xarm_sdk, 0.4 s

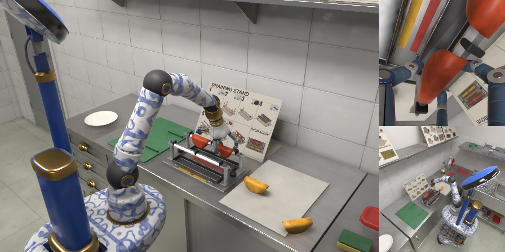R 562 -67 992, 26 -9 -96, 97 3 26, 66, tips 0 -41 147, 35 21 147, -35 21 147. Base. Camera -490 -858 1816, 64 61 -47, 67 -74 -4
arm.set_servo_cartesian([561.6, -67.3, 992.1, 165.0, 5.5, 90.3])
arm.set_gripper_position(392)
arm.move_thumb(0.0, -41.1, 146.8)
arm.move_index(35.3, 20.6, 146.7)
arm.move_middle(-34.8, 20.6, 146.8)
base.move(0.0, 0.0, 0.0)

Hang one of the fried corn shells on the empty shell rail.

arm.set_servo_cartesian([556.1, -85.6, 1026.0, 165.0, 5.5, 90.3])
arm.set_gripper_position(416)
arm.move_thumb(0.0, -43.0, 146.8)
arm.move_index(37.2, 21.6, 146.7)
arm.move_middle(-36.8, 21.6, 146.9)
